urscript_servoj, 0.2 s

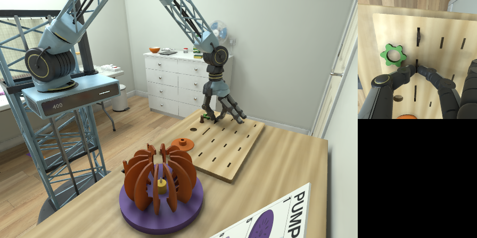R joints -29 42 19 100 -26 37 55, 582 468 47, 8 1 -100, 99 15 9, 2, tips 0 -16 176, 30 120 161, 0 10 178, -30 123 158. Torso joints 506. Camera 1031 -282 475, -60 66 -46, 74 67 -1
servoj([-0.5037, 0.7402, 0.3353, 1.7538, -0.4552, 0.6532, 0.9611])
rq_move(252)
set_thumb([0.000, -0.016, 0.176])
set_index([0.030, 0.120, 0.161])
set_middle([0.000, 0.010, 0.178])
set_ring([-0.030, 0.123, 0.158])
set_torso([0.506])

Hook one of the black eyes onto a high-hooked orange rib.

rq_move(255)
set_thumb([0.000, -0.011, 0.174])
set_index([0.030, 0.116, 0.164])
set_middle([0.000, 0.003, 0.175])
set_ring([-0.030, 0.115, 0.164])
